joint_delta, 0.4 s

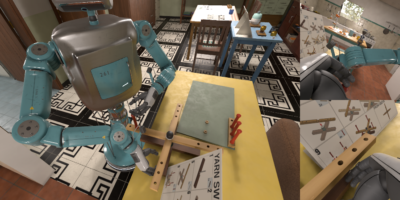R joints 66 31 -91 94 30 -49 136, 537 -39 41, 13 71 -69, 80 -48 -35, 39, tips 15 20 124, 21 74 126, 4 74 125. L joints 18 30 -32 127 71 -53 43, 327 -17 196, -41 -82 -40, -89 45 -1, 39, tips 15 -19 125, 21 -74 126, 5 -73 125. Torso joints 362. Base. Camera 759 -207 678, -60 41 -69, 59 81 -4

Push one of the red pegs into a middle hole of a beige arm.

R499497497491506504495504t500500500i499509501m500500500 L493501495481508508477501t500501500i500500500m498498501 B500500500
